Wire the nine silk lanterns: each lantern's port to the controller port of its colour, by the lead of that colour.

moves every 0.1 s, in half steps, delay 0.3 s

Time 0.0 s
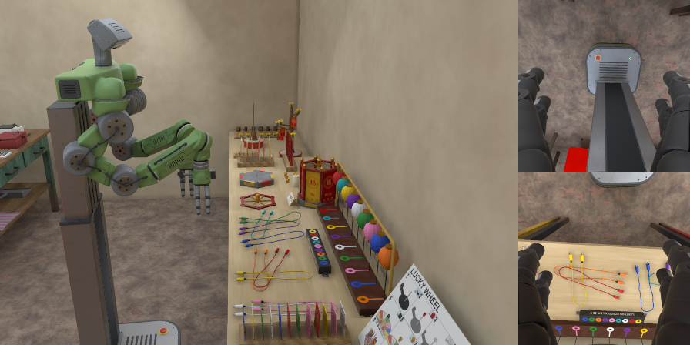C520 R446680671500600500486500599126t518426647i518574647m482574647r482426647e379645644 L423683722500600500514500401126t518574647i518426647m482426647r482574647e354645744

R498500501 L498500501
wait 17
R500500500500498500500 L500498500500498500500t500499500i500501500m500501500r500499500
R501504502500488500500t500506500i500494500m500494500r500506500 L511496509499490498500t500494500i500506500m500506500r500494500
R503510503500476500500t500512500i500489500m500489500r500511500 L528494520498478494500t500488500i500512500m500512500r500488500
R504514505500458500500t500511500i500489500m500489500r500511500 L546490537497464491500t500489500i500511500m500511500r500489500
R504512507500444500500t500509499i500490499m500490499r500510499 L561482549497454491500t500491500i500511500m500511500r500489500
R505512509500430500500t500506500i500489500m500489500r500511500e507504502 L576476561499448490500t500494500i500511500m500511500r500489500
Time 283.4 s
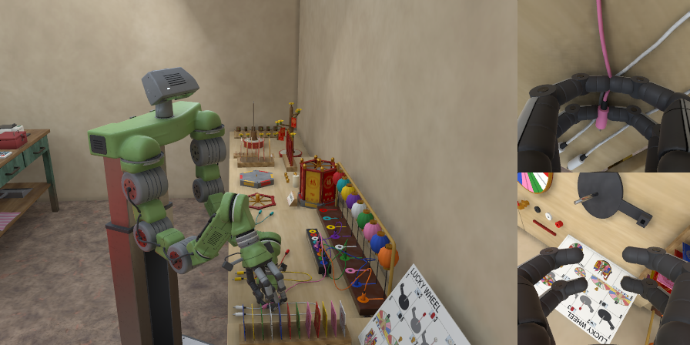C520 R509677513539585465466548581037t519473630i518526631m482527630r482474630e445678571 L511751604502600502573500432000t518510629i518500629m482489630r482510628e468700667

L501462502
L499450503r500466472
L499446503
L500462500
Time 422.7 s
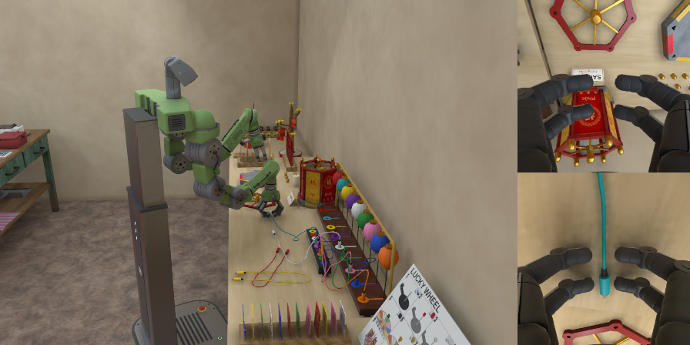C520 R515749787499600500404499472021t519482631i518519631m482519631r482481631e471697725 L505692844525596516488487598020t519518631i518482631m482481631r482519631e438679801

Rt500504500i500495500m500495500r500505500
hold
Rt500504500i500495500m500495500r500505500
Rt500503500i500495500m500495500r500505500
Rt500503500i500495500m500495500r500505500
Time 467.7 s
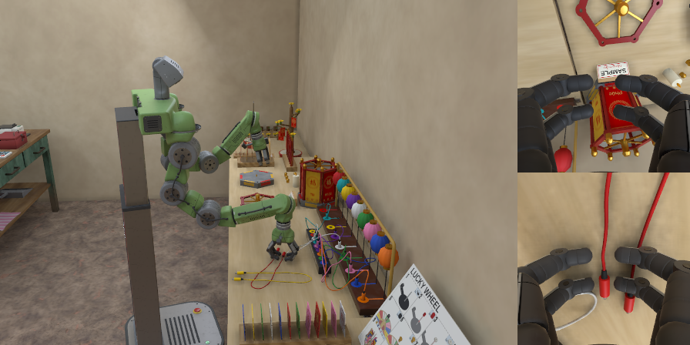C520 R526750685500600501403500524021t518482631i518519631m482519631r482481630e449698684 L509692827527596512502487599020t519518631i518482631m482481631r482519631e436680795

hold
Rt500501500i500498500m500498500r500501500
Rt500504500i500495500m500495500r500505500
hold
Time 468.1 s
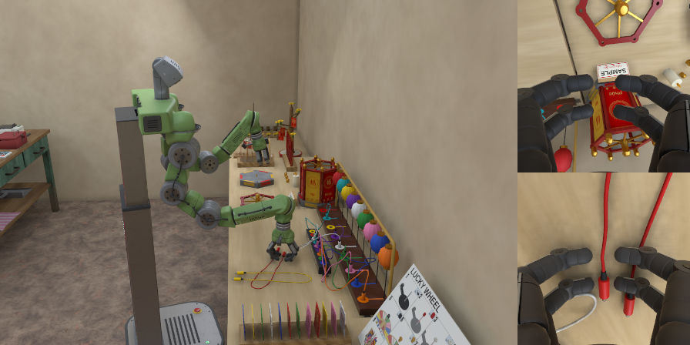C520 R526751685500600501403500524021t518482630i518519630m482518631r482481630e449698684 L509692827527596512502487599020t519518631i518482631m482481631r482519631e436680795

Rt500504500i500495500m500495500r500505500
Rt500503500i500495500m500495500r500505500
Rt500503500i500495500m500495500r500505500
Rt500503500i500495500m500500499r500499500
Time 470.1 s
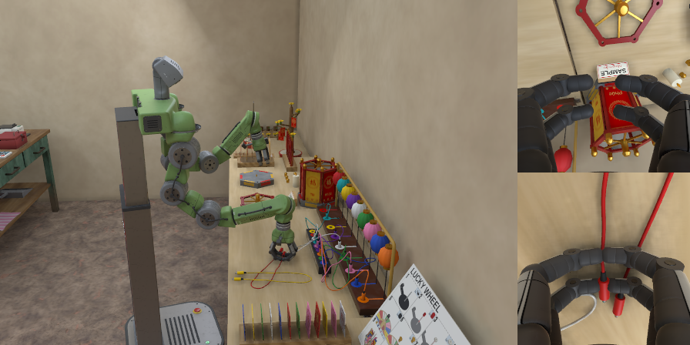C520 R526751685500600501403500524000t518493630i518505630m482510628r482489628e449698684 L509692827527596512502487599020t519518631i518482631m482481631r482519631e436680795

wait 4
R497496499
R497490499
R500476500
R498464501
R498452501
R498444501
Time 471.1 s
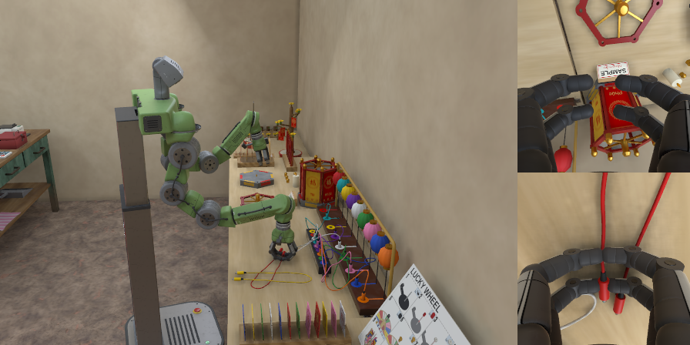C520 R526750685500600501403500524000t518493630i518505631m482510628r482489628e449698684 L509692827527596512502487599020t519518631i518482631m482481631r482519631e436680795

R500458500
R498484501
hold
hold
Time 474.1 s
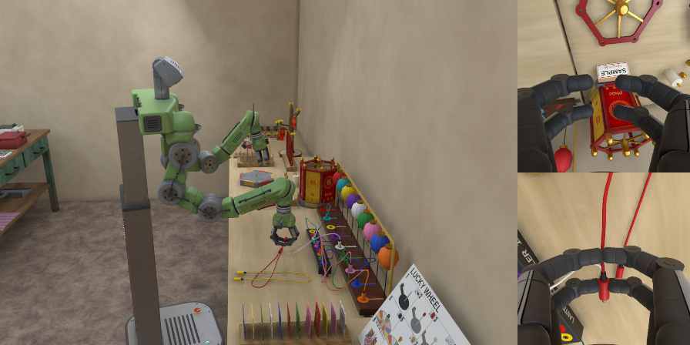C520 R527733685502600497403503524000t518493630i518505630m482510628r482489628e451691685 L509692827527596512502487599020t519518631i518482631m482481631r482519631e436680795

R588372510454490452500
R580368513452492447500
R561362511451494443500
R540354505449498437500
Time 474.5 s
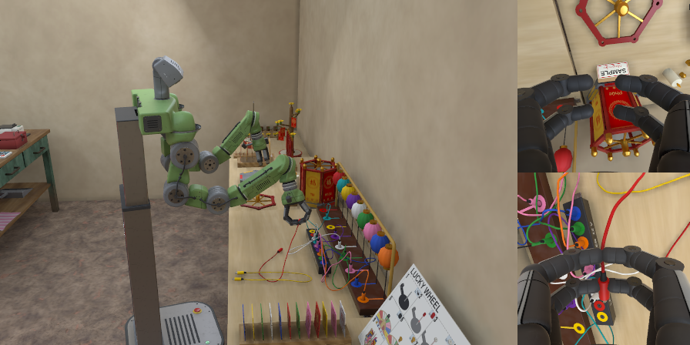C520 R545706684529590469407534513000t518493630i518505630m482510628r482489628e458684690 L509692827527596512502487599020t519518631i518482631m482481631r482519631e436680795

R508350491450502435500
R477352476453506438500
R454360459456514445500
R439368447460520452500
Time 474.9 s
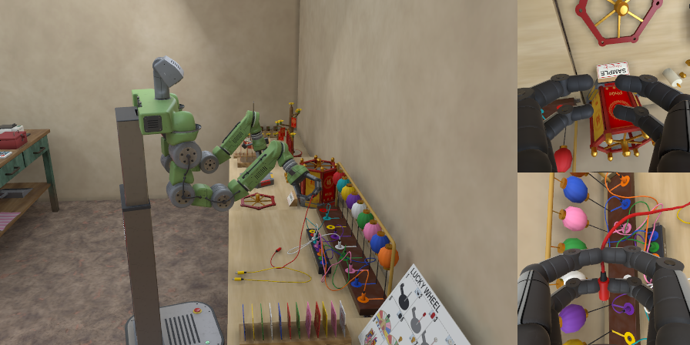C520 R558675685562554443430571491000t518493630i518505630m482510628r482489628e461685697 L509692827527596512502487599020t519518631i518482631m482481631r482519631e436680795

R436382444466522461500
R439396447472524467500
R446412455477526476500e503494497
R455426462481526481500e511490501
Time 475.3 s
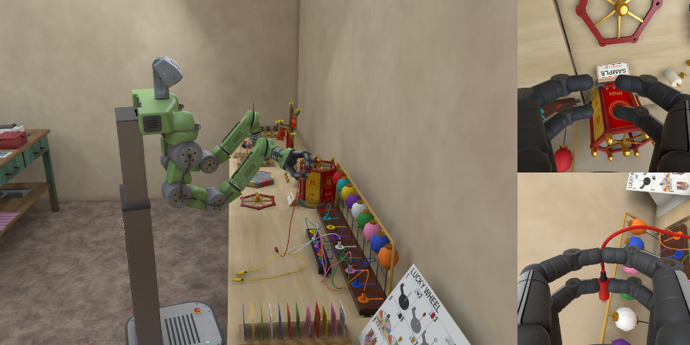C520 R548644676568509427459587473000t518493631i518505630m482510628r482489628e454689697 L509692827527596512502487599020t519518631i518482631m482481631r482519631e436680795

R462434469484524484500e518490502
R465436472487522486500e522490503
R468436475487520487500e522486503
R469436477488518489500e522484501
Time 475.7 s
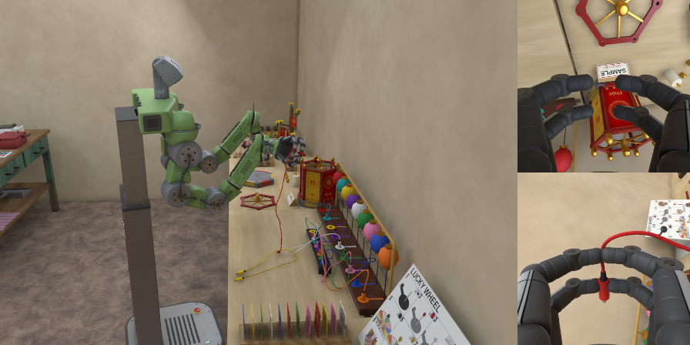C520 R538625667553487416468588466000t518493631i518505630m482510628r482489628e454688696 L509692827527596512502487599020t519518631i518482631m482481631r482519631e436679795

R471436478489514491500e520482502 Le502502499
R473436482490512491500
R475432483490512491500
R478426484491510492500
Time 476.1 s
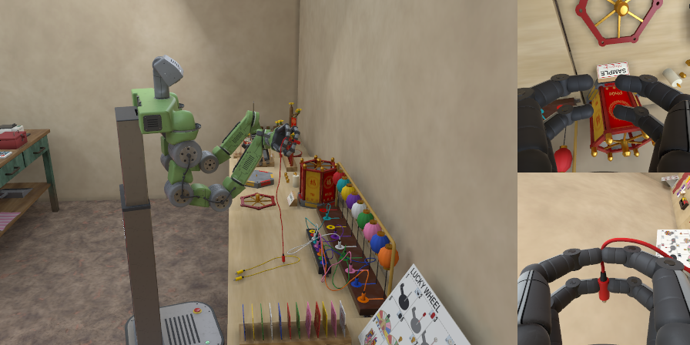C520 R531611661540475412471588462000t518493631i518505630m482510628r482489628e458685697 L509692827527596512502487599020t519518631i518482631m482481631r482519631e436679795

R486426490492506494500
R490428495494504496500
R494440496
R495454498
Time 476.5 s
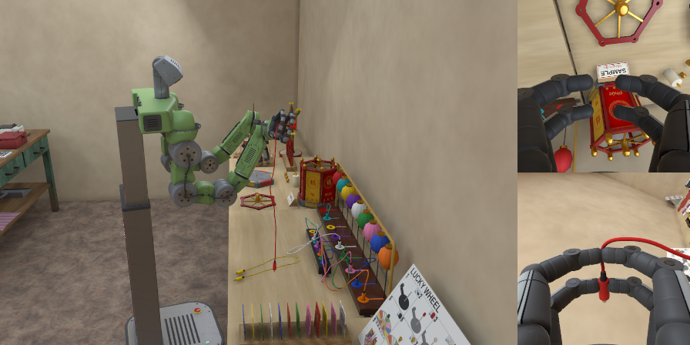C520 R526596658531467411473587459000t518493631i518505630m482510628r482489628e464680698 L509692827527596512502487599020t519518631i518482631m482481631r482519631e436680795

R497474499
hold
hold
hold
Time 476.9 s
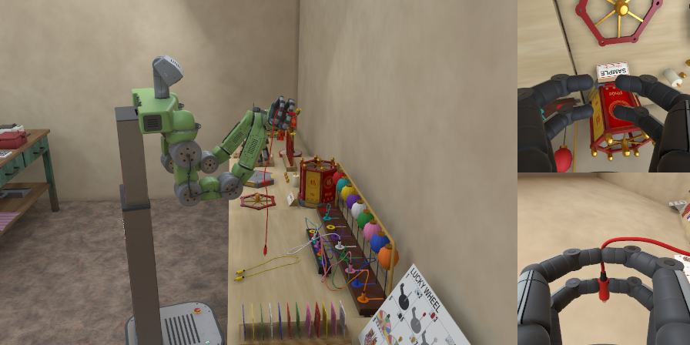C520 R526585658529466411473587458000t518493631i518505630m482510628r482489628e470673700 L509692827527596512502487599020t519518631i518482631m482481631r482519631e436680795

hold
hold
hold
hold
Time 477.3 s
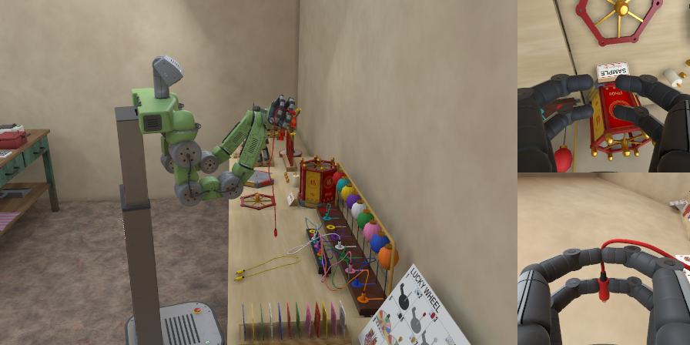C520 R526584658529465411473587458000t518493631i518505630m482510628r482489628e470672700 L509692827527596512502487599020t519518631i518482631m482481631r482519631e436680795

hold
hold
hold
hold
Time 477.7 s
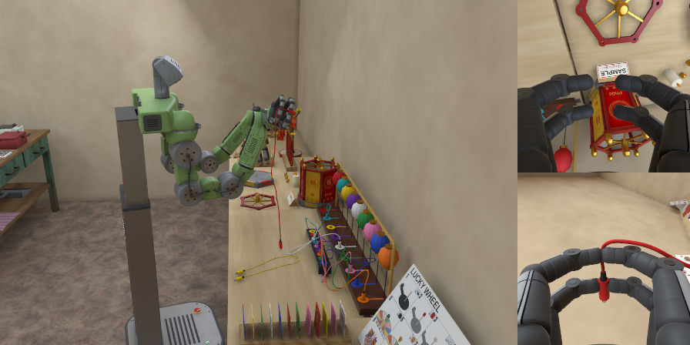C520 R526584658529465411474587458000t518493631i518505630m482510628r482489628e470672700 L509692827527596512502487599020t519518631i518482631m482481631r482519631e436680795

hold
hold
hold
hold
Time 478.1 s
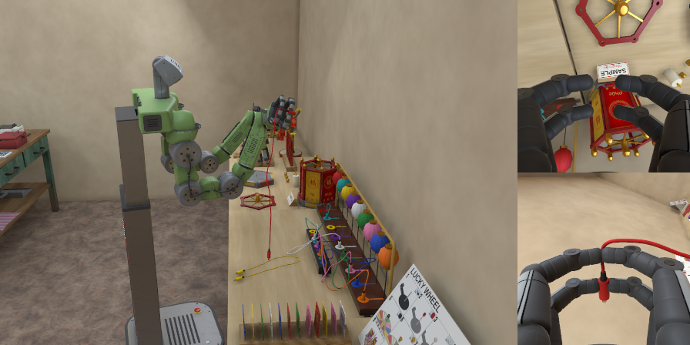C520 R526584658529465411474587458000t518493631i518505630m482510628r482489628e470672700 L509692827527596512502487599020t519518631i518482631m482481631r482519631e436680795

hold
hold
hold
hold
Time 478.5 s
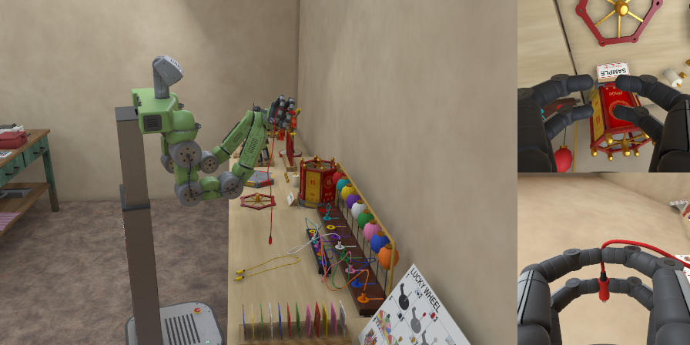C520 R526584658529465411474587458000t518493631i518505630m482510628r482489628e470672700 L509692827527596512502487599020t519518631i518482631m482481631r482519631e436680795

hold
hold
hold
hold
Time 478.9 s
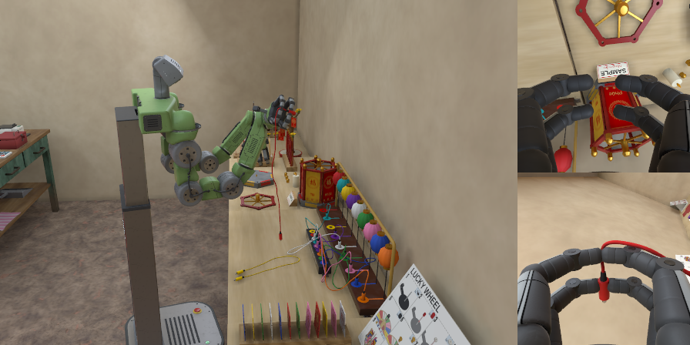C520 R526584658529465411474587458000t518493631i518505630m482510628r482489628e470672700 L509692827527596512502487599020t519518631i518482631m482481631r482519631e436680795

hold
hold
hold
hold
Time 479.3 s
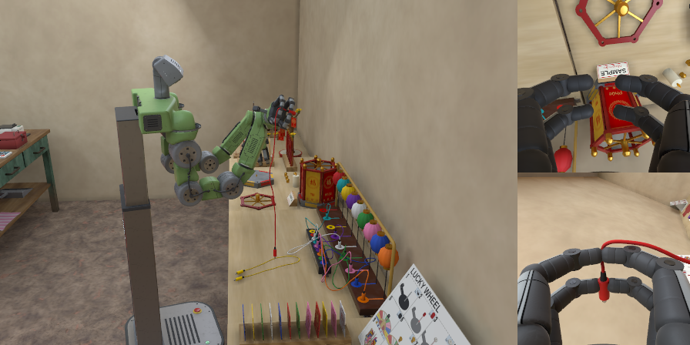C520 R526584658529465411474587458000t518493631i518505630m482510628r482489628e470672700 L509692827527596512502487599020t519518631i518482631m482481631r482519631e436680795

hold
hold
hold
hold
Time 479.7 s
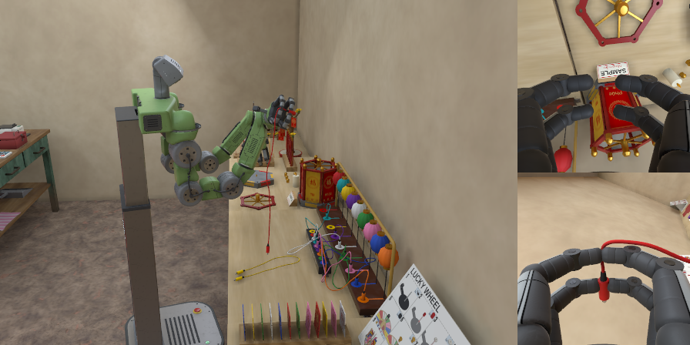C520 R526584658529465411474587458000t518493631i518505630m482510628r482489628e470672700 L509692827527596512502487599020t519518631i518482631m482481631r482519631e436680795

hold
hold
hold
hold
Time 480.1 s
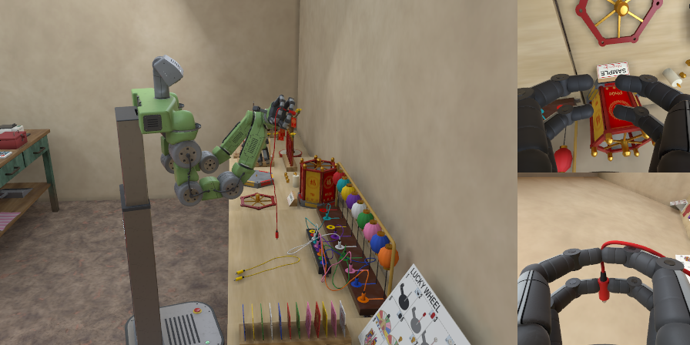C520 R526584658529465411474587458000t518493631i518505630m482510628r482489628e470672700 L509692827527596512502487599020t519518631i518482631m482481631r482519631e436680795

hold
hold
R491496522
R482496546
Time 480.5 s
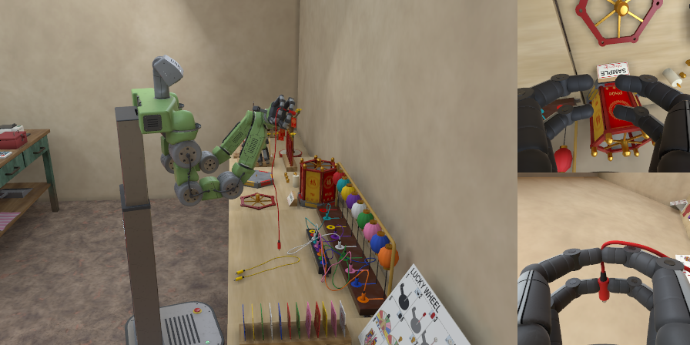C520 R526584658529465411474587458000t518493631i518505630m482510628r482489628e470672700 L509692827527596512502487599020t519518631i518482631m482481631r482519631e436680795

R476496572
R470496593
R463502614499494503500
R459512626498486507500
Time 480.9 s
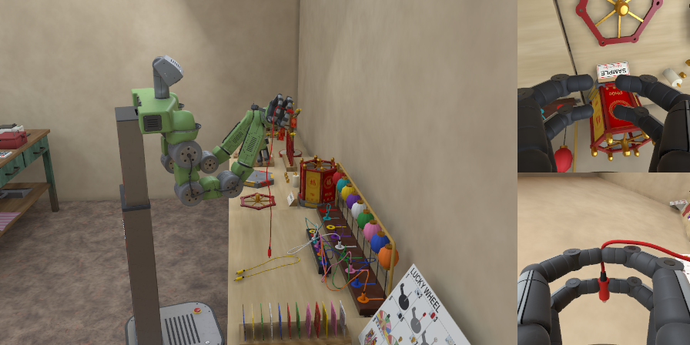C520 R524584664530465411473587458000t518493631i518505630m482510628r482489628e469672702 L509692827527596512502487599020t519518631i518482631m482481631r482519631e436680795

R457524627495474510500
R457536621493460511500
R459552607492442513500
R464564593489428517500
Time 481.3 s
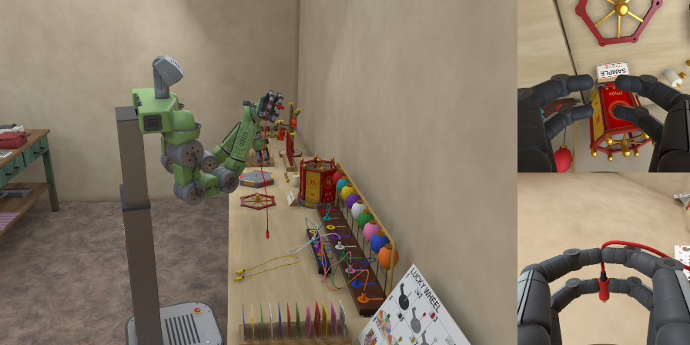C520 R517585686535466413474586456000t518493631i518505630m482510628r482489628e464672714 L509692827527596512502487599020t519518631i518482631m482481631r482519631e436680795

R474570572484422516500
R486578558482424515500
R498596549478448516500
R509616545470476519500
